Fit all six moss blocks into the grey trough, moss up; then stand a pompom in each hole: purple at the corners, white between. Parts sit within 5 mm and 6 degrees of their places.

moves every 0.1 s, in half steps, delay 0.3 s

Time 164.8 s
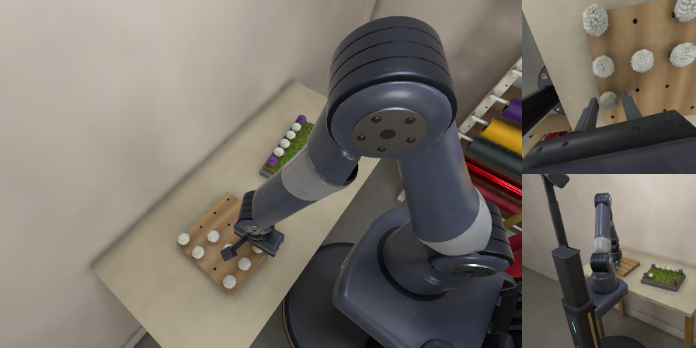C559 R497682302499600500414499552041e528544296

hold
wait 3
R501484502
R501466502
R503442501
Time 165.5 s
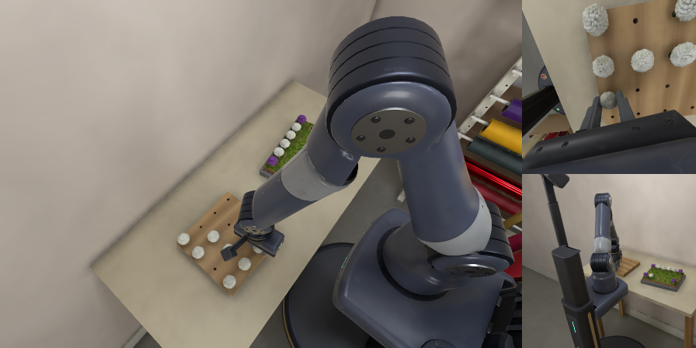C559 R497682302499600500414499552028e527544296

R507426506
R521428526
R536440551
R552462577
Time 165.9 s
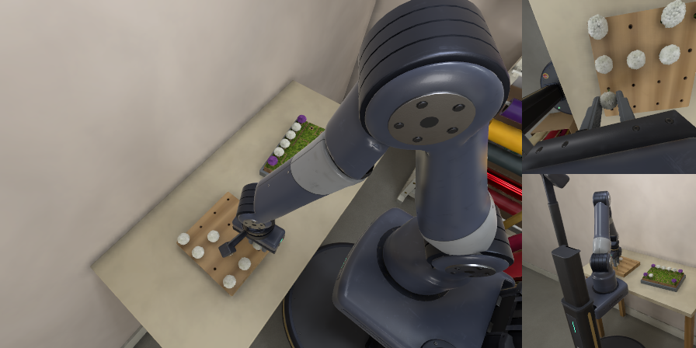C559 R497673302499600500414499552028e533540296

R566482595502500499500
R570494602
R571498604
R572500606
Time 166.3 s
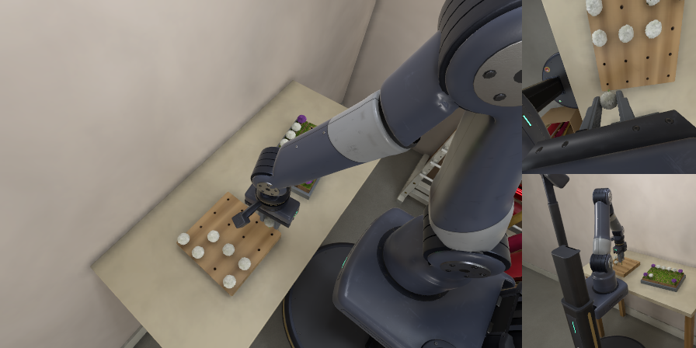C559 R506662315499600499414499552028e548532299

R572502606
R572502606
R571502604
R568504602
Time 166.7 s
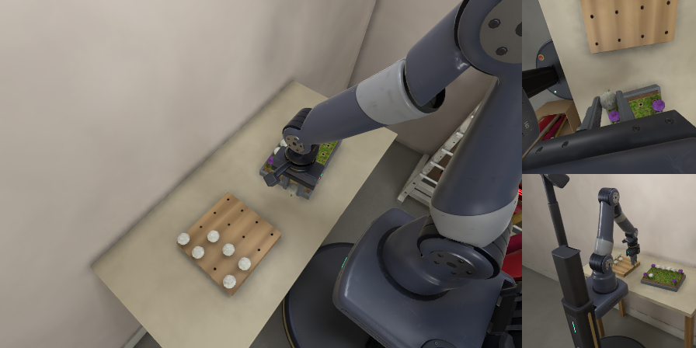C559 R521661337498600500414499552028e556531308

R563508594
R550520575
R536530555
R520536531
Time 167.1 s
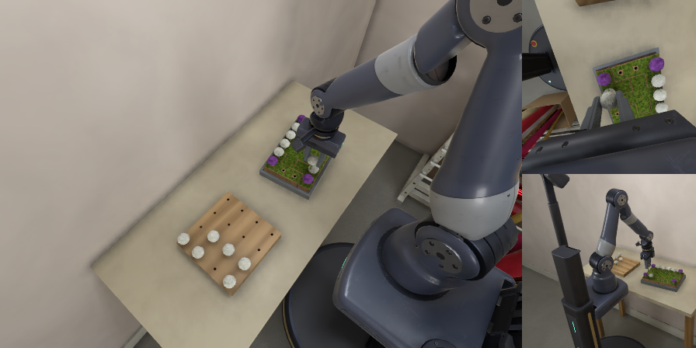C559 R537662359499600500414499552028e562532319

R509534512
R501524504
R500512500
R500504500
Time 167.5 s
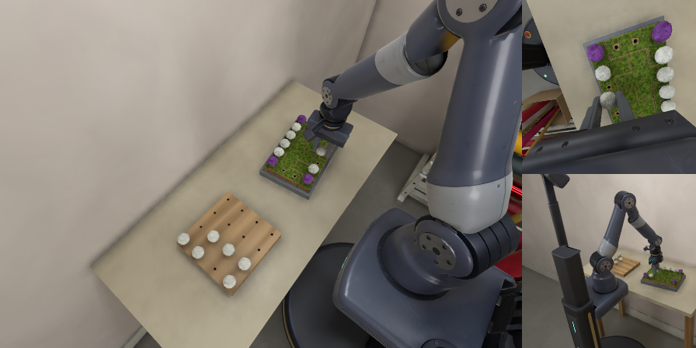C559 R543668369499600500414499552028e563537329

R502502499
hold
hold
hold
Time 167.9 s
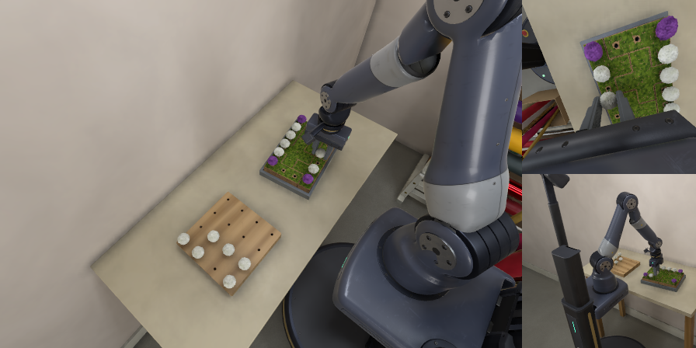C559 R543671370499600501414499552028e562539332

hold
hold
R499500498
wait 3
R501502497
R501504497
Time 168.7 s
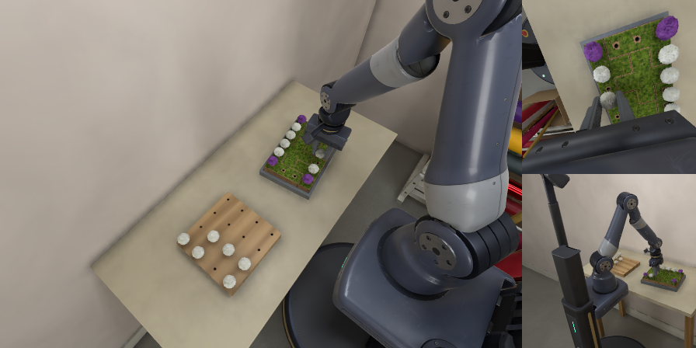C559 R543671370499600501414499552028e562539332

R502508499
R502510499
R502510499
R500508500
R500508500
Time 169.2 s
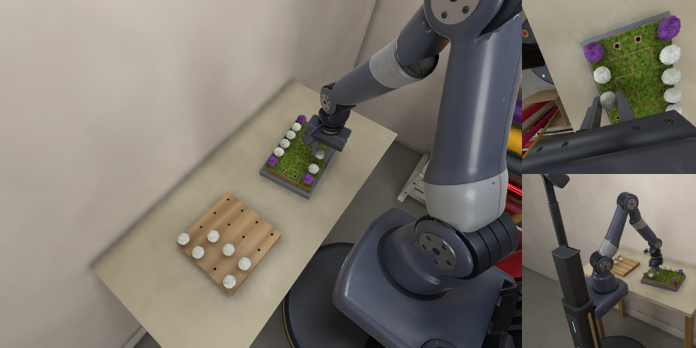C559 R543672369499600501414499552028e562539333

R500510500
R502510499
R502510499
R502508499
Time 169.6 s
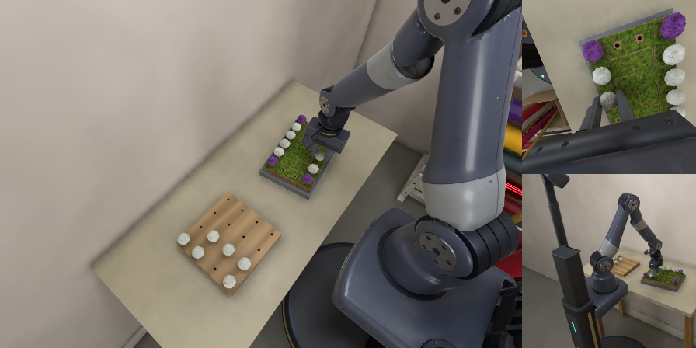C559 R543675369499600501414499552028e561540334

R500508500
R500510500
R502510499
R502506499502500499510
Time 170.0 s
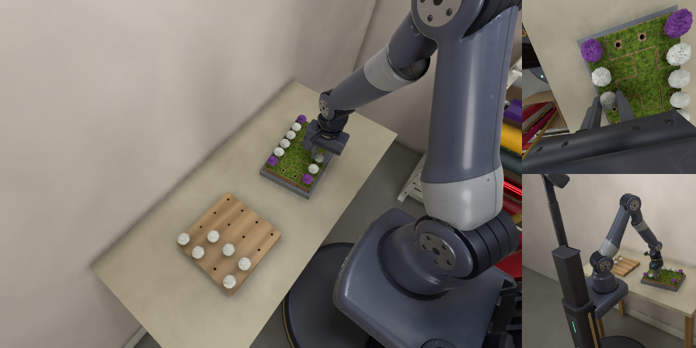C559 R544677369499600501414499552028e560542336

R500502500500500500509
R499500498
hold
hold
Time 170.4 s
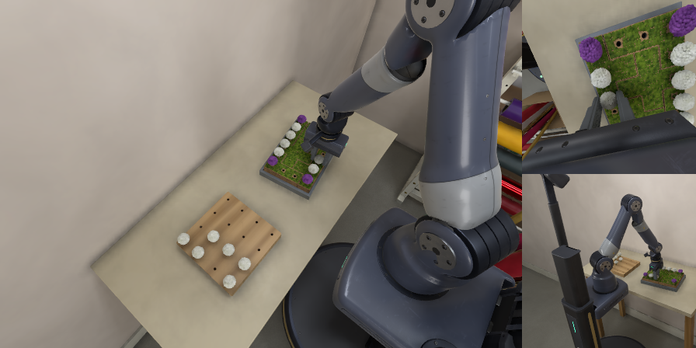C559 R544679369500600501414499552033e559543338

hold
R502484499
R502468499502500499500
R500458500
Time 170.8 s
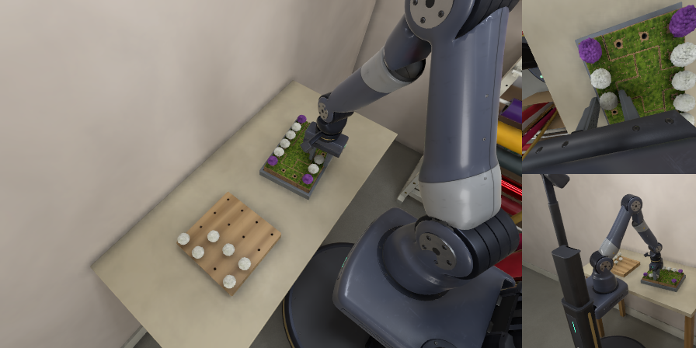C559 R543679369499600501414499552037e559543338

R496458495500500500504
R483468483
R465480468
R439490452
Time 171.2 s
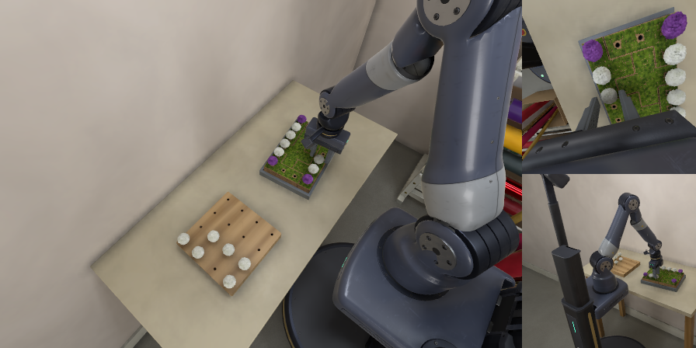C559 R543673369500600502414499552037e561540333

R421494438
R411498429
R405498423
R402500421
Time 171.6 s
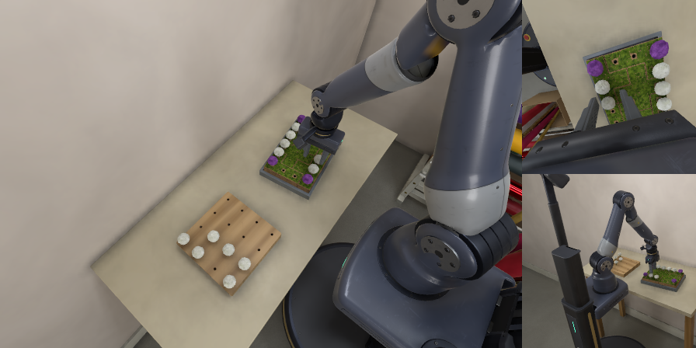C559 R535668363500600501414499552041e559537326

R400500422
R403500423
R402500421499500503500
R400500420
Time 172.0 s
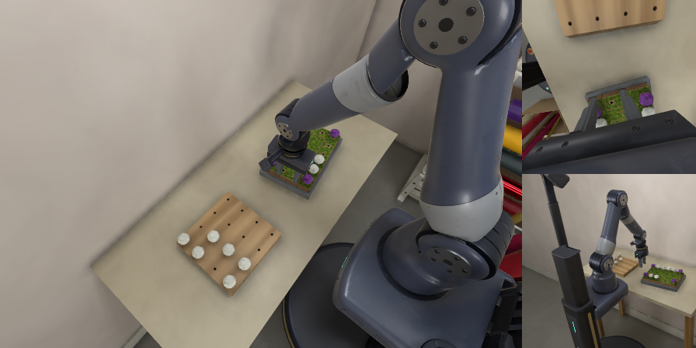C559 R515668347500600502414499552041e548537317

R400500420
R402500421
R405502424
R418510435
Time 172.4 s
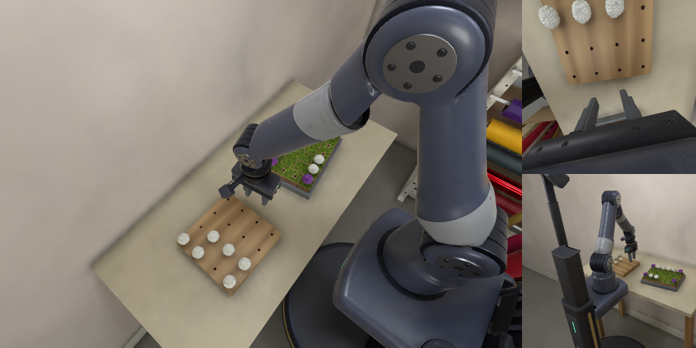C559 R493668330499600502414499552041e537540308

R436518449
R459526466
R478528482
R492520495
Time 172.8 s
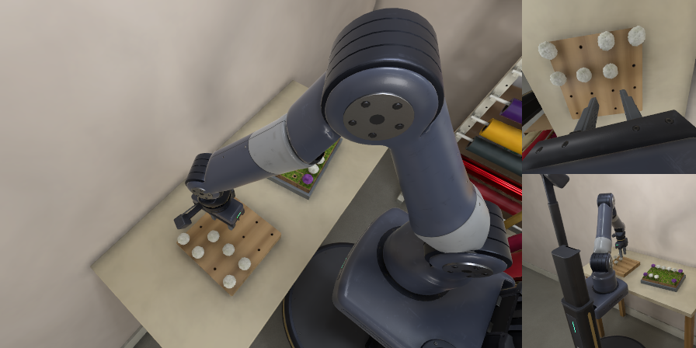C559 R472669313499600501414499552041e526546300

R500510500
hold
hold
R503500501
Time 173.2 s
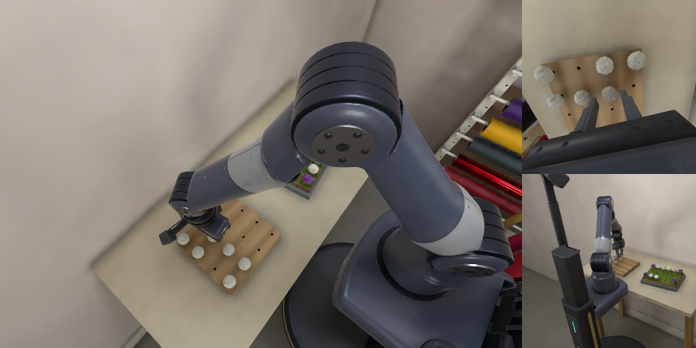C559 R466675308499600501414499552041e520551298

hold
hold
hold
hold
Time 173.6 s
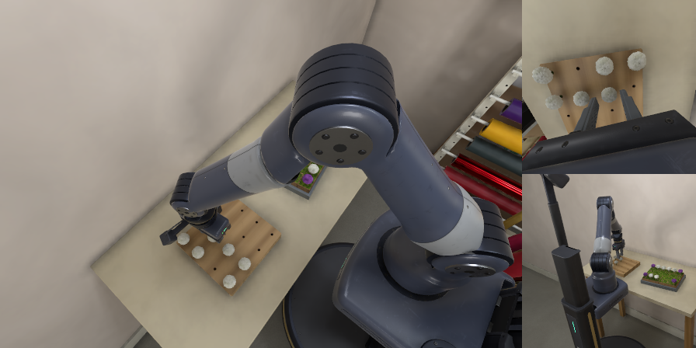C559 R466675309499600501414498552041e520551298

R503498501
hold
R503498503
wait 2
R502498499
R502500499
R503508501
R503518501498500501500
R503526501
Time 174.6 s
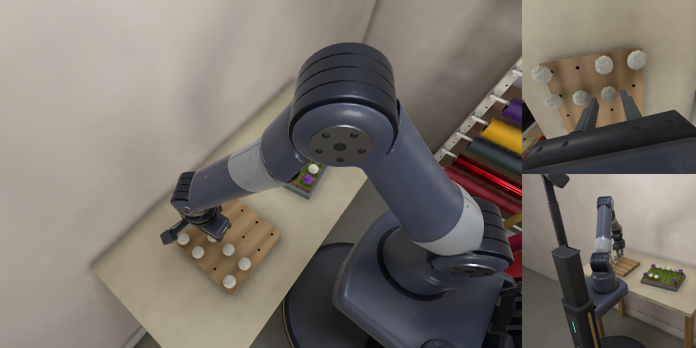C559 R466675309499600501414498552041e520551298

R503528501
R503518501
R503508501
hold
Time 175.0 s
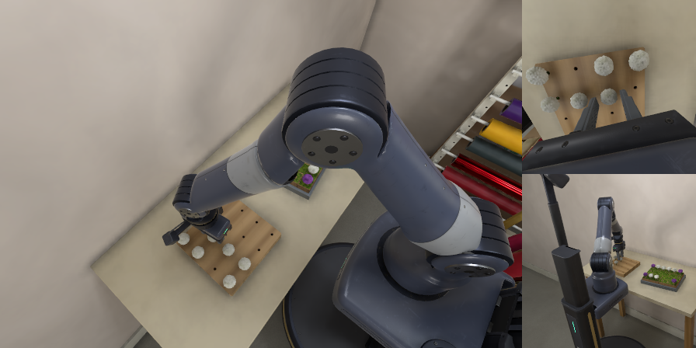C559 R466679309499600500414499552041e518553299

hold
R502498499500500500478
hold
hold
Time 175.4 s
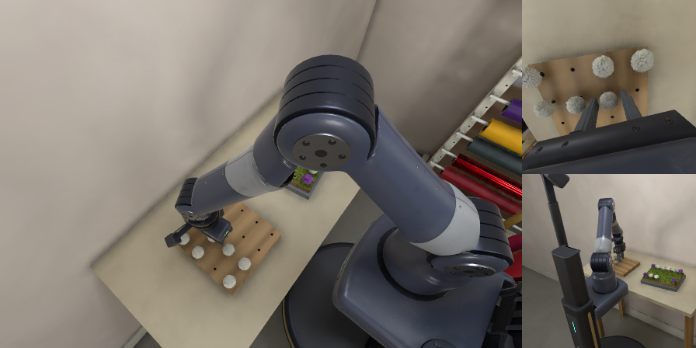C559 R466682309499600500414499552041e517555299

R503498501
hold
hold
hold
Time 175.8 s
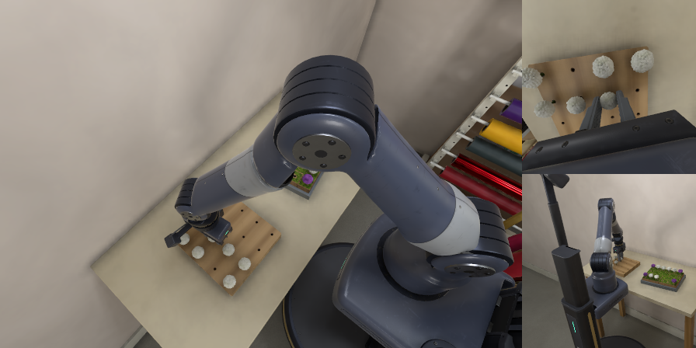C559 R466682309499600500414499552029e517555299

R502482499
R503462501
R505436502
R512422508
R536426527
R561442550
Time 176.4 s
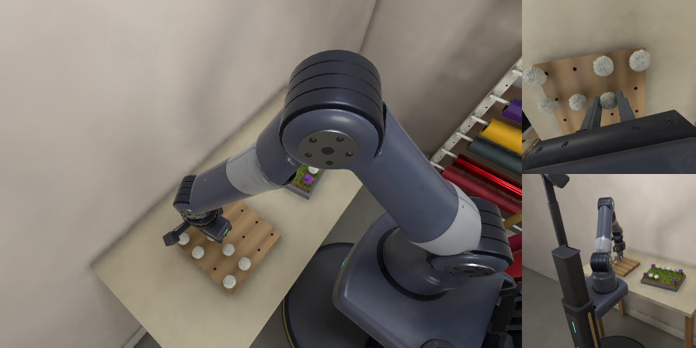C559 R466678309499600500414499552028e519553299

R584466571
R597486581
R601496586
R603498585
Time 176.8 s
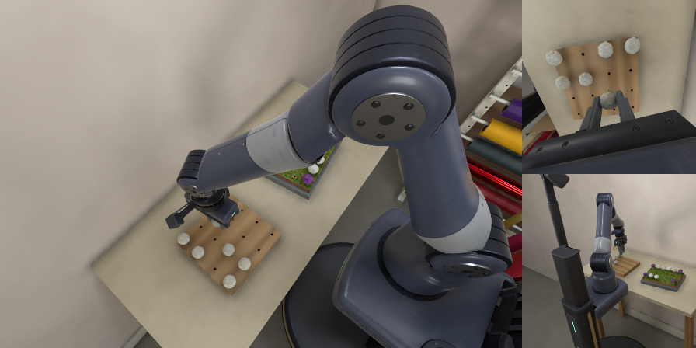C559 R474663315498600500414499552028e531542300

R603500585
R603500587
R603500585
R603500585
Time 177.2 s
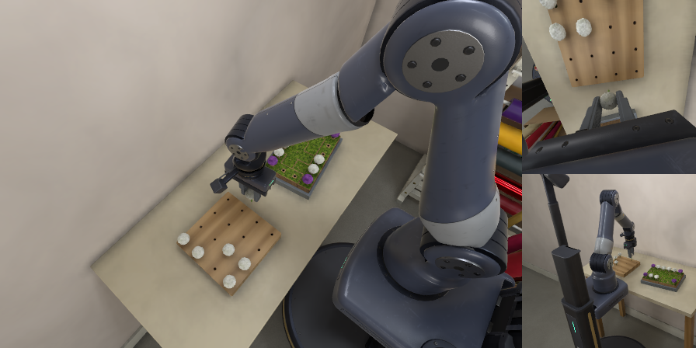C559 R495661333498600500414499552028e543537308

R601500586
R601500586
R600502584
R597506583
